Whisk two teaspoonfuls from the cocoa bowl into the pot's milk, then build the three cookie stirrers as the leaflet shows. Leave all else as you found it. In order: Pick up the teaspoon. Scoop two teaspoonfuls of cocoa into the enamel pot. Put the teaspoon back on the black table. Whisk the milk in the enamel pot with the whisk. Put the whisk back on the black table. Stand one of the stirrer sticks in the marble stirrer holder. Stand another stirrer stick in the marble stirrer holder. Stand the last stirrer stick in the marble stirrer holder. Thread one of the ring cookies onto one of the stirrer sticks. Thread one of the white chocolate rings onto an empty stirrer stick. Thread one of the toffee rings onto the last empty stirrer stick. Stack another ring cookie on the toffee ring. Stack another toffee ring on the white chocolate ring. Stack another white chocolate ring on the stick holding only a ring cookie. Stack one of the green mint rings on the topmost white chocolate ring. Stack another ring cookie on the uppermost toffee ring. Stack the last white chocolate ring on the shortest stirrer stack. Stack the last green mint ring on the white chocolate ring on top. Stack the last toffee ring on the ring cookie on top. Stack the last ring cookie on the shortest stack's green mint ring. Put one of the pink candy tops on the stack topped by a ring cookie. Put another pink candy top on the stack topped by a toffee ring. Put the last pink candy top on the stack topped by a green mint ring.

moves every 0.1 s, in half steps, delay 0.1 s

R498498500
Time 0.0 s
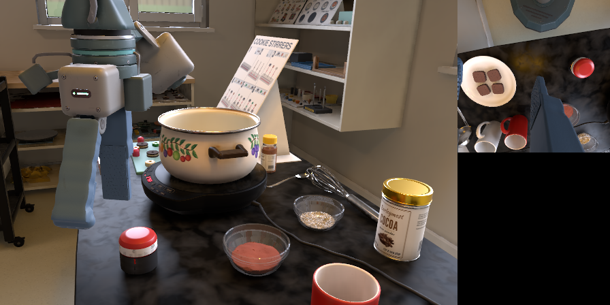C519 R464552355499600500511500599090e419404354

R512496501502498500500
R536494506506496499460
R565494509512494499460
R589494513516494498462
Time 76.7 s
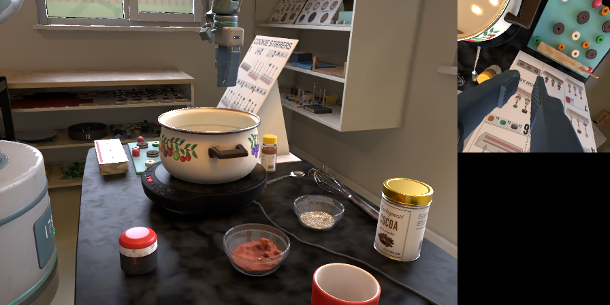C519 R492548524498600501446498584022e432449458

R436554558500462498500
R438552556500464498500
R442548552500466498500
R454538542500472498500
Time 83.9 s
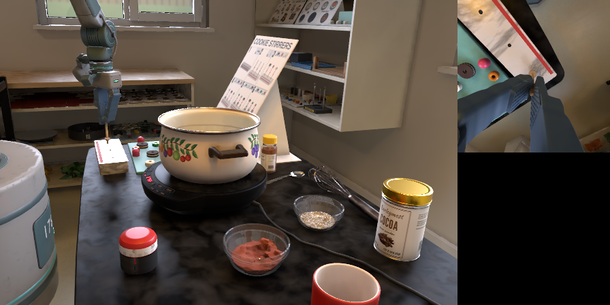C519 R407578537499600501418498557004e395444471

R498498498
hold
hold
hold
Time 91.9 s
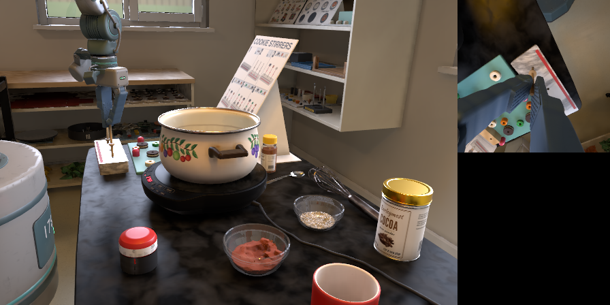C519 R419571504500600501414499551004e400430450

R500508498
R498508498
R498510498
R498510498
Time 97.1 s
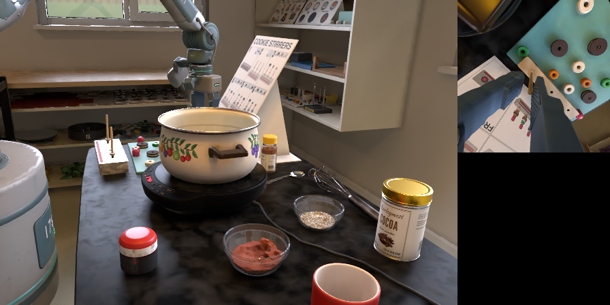C519 R479577524500600500424500564016e432454464

R498496498500498500484
R498498496
hold
hold
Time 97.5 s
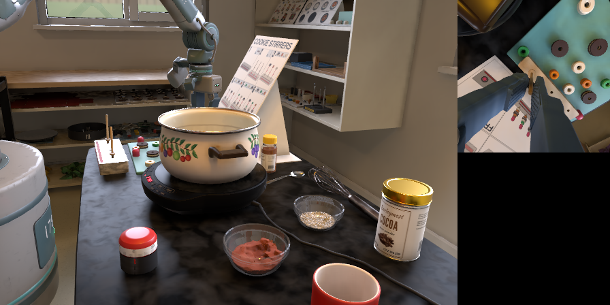C519 R479577523500600500423500564005e432454464

hold
hold
R500478498
R498460498
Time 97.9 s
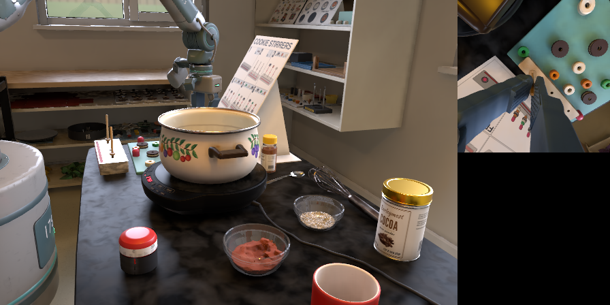C519 R479577523500600499423501564004e432454464

R494442497
R482440496
R450442495
R414452493
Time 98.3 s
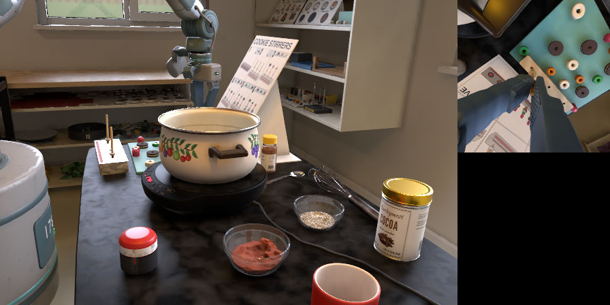C519 R477567523500600500423500564004e427447460

R388468491
R380482490
R378496490
R378504492
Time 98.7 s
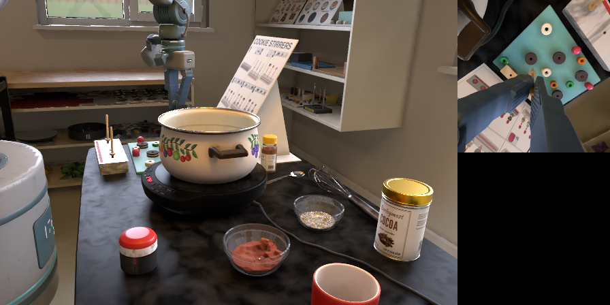C519 R458561522501600500423501564004e417439457

R378512492
R380516490
R384520490
R394520491
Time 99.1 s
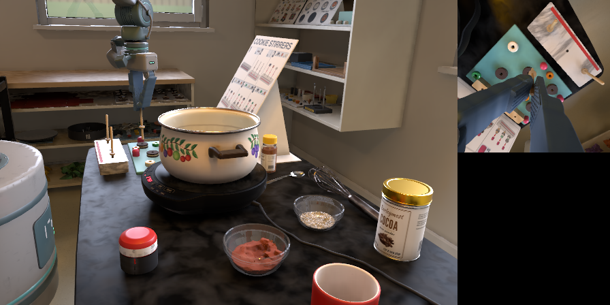C519 R434564521501600499423501564004e405435456

R416518494
R442514494
R470506497
R488500497
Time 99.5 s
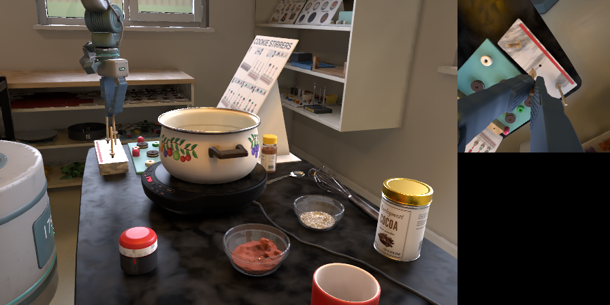C519 R416568520501600499423501564004e398433457

hold
hold
hold
R496502500502502500500
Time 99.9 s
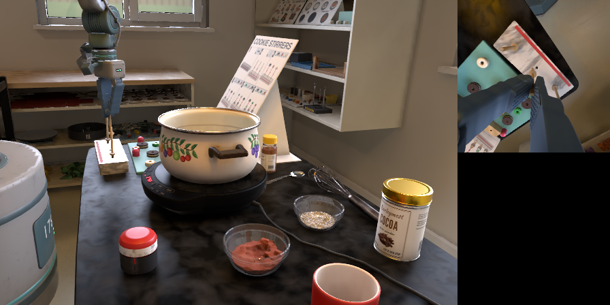C519 R415568520500600499423501564004e398433457

R494504501
R492508501502500502500
R490506501
R492508499502500502500
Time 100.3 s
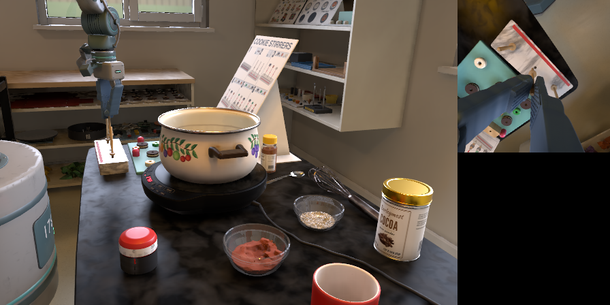C519 R414570520499600500423499564004e397434458

R494508499
R498508500502500500500
R498508500
R498508498
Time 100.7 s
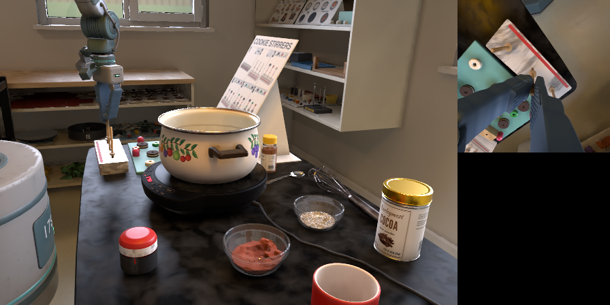C519 R413571521499600501423498564004e398435459

R498508498
R500508498
R500508498
R500510498
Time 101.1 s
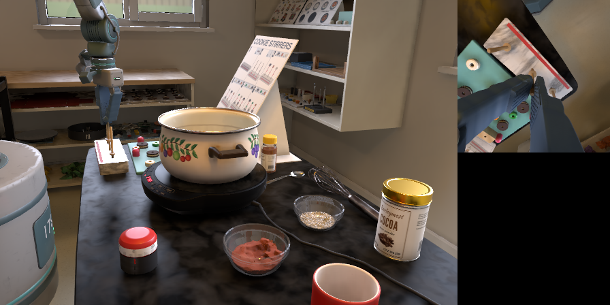C519 R413574521499600501423498564004e398436460

R498508498
R498508498
R498506498
R498508498
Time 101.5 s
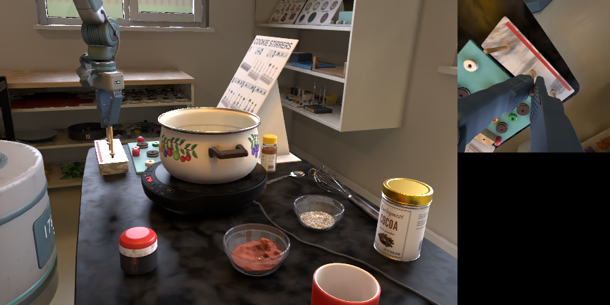C519 R413576521499600501423498564004e398437462

R498506498
R498506498
R500504498
R500502498
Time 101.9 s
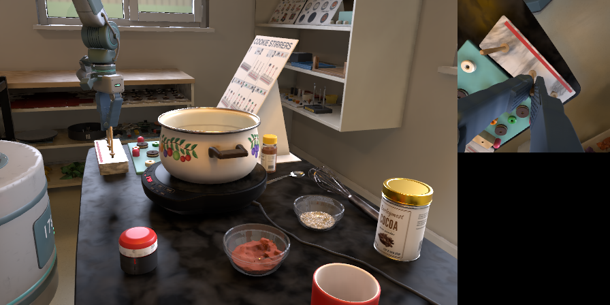C519 R413578521499600501423498564004e399438463

R498498498
hold
hold
hold
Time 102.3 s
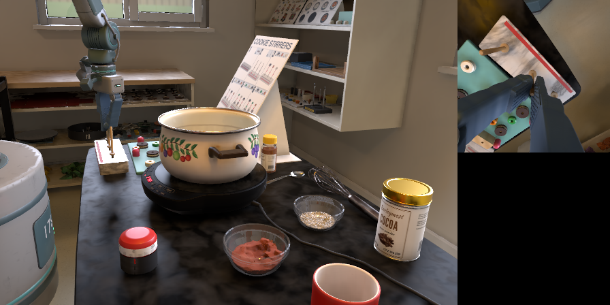C519 R413578521499600501423498564004e398438463

R500498498
hold
R500498498500500500510
R500498498500500500507
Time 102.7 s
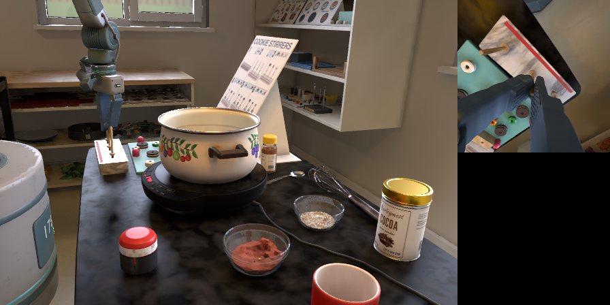C519 R413578521499600501423498564004e399438463

hold
hold
R498492498
R494480499
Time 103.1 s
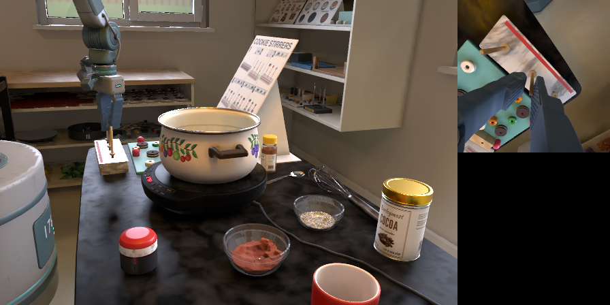C519 R413578521499600501423498564013e399438463

R496462502
R502440502500498500500
R519432506502494500530
R555454514504488502500
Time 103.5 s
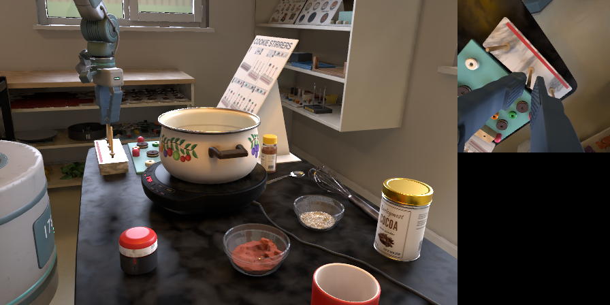C519 R413569521499600501423498563013e398433457

R582492520503482506500
R588536523501482506500
R576566520502484504500
R561580514502486502500
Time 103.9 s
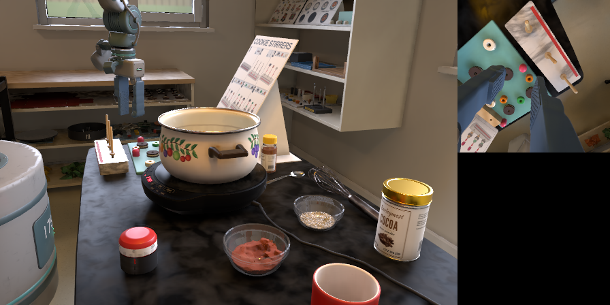C519 R429571526495600503416494554043e408440462

R549576511504488502500
R531560507504492502500
R518540504502496500500
R506518499
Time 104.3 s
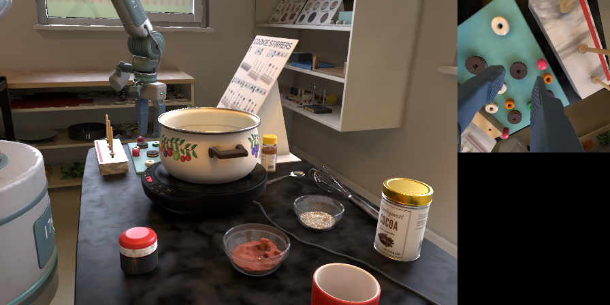C519 R438584528492600504413491548043e415448468

hold
hold
R500496500
R500502500
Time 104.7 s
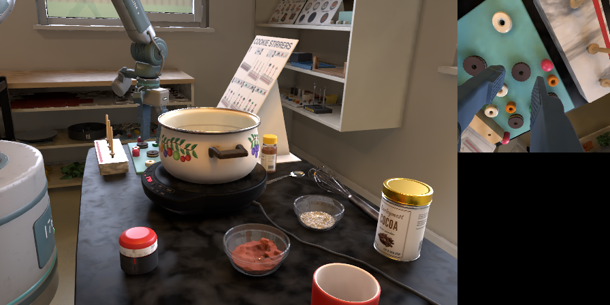C519 R439587528492600504412491547043e416450470

R498514498
R496526496
R496528496
R498526498
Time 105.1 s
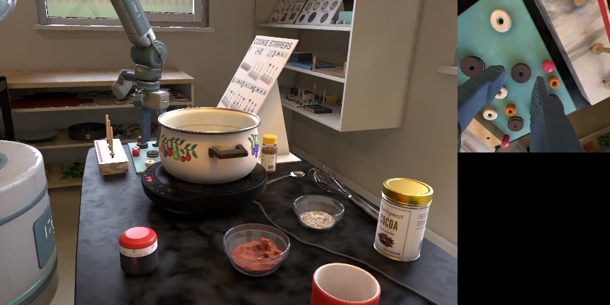C519 R439591528492600504412491547043e417452472

R500522498
R500520498
R498520498
R498516498
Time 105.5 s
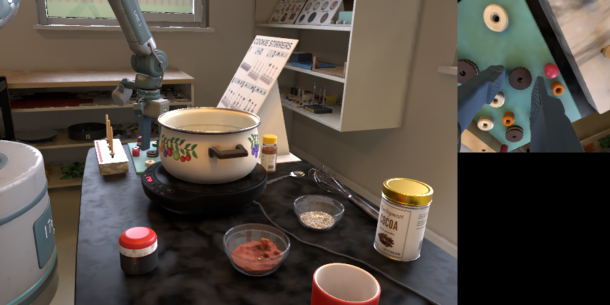C519 R439596528492600504412491547043e418455474

R498508498
R500502498502500500488
R502498496
hold
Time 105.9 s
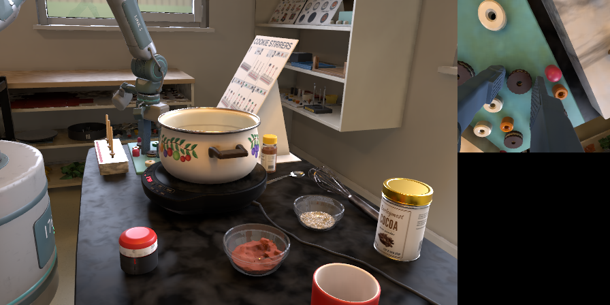C519 R439598528492600504412491547043e418456475

R500496496
hold
hold
R500498498500500500496
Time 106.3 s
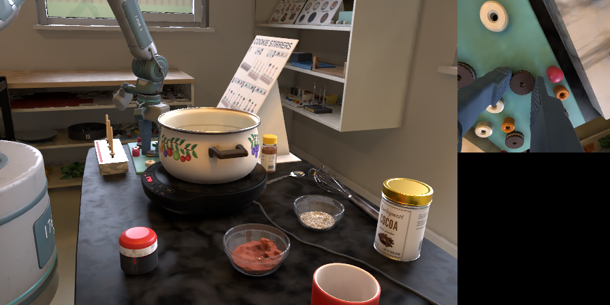C519 R439598528492600504412491547034e419456474

hold
hold
R498496498
hold
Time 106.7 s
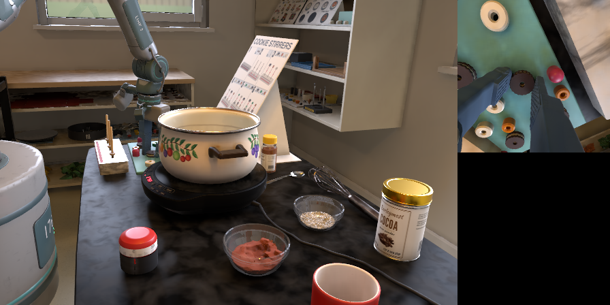C519 R439598528492600504412491547034e419456474

hold
R498486498
R498472498
R494452501
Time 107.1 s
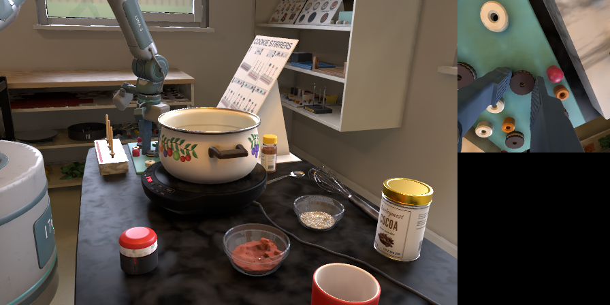C519 R439597528492600504412491547034e418455473

R485434505
R469422511
R452416517
R439418524
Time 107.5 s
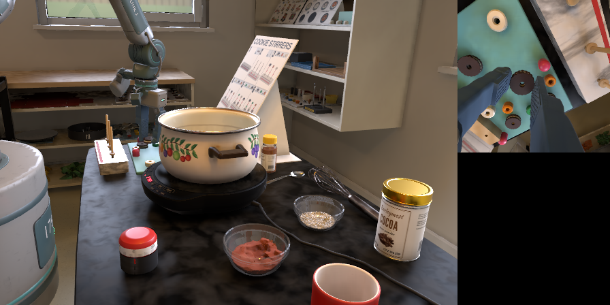C519 R435583529492600505412491547034e412446468

R435420528
R431426529
R425432531
R420448532
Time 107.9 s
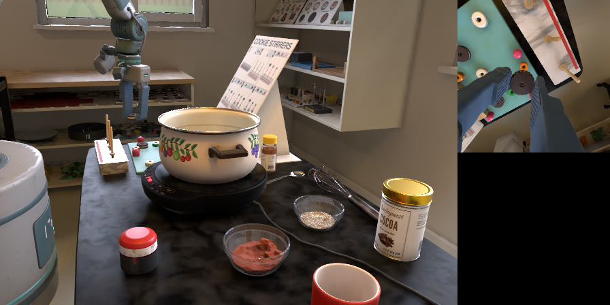C519 R422568536493600504412491547034e402440464

R420466532
R433484527
R452494521
R473500509
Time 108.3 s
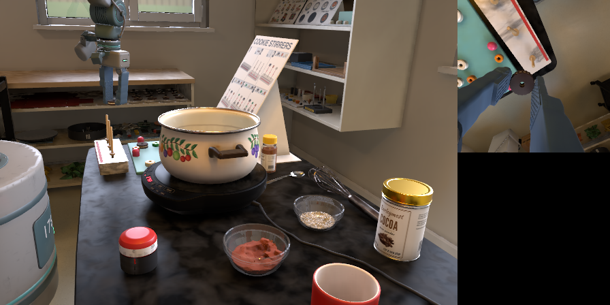C519 R408562542493600504412492548034e396439465

R488500503
hold
hold
R499510486
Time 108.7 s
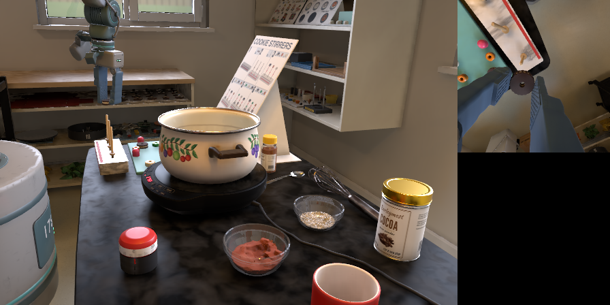C519 R405563543492600504412491547034e395440466

R498522476
R497528472
R496522479
R497520488
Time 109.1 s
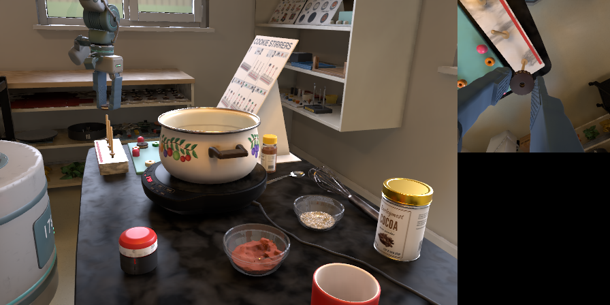C519 R405567539492600504412491547034e395440466

R499518494
R500522496
R498526498
R498540498
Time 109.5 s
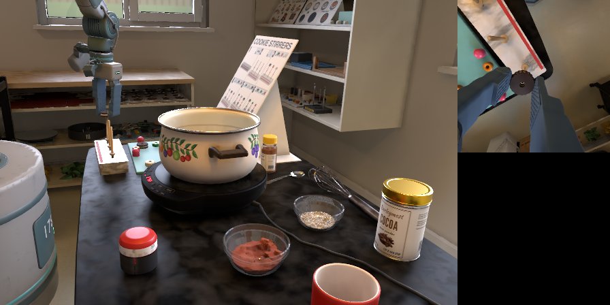C519 R404571539492600504412491547034e396441468

R498552500
R498560498
R498556498
R498544498
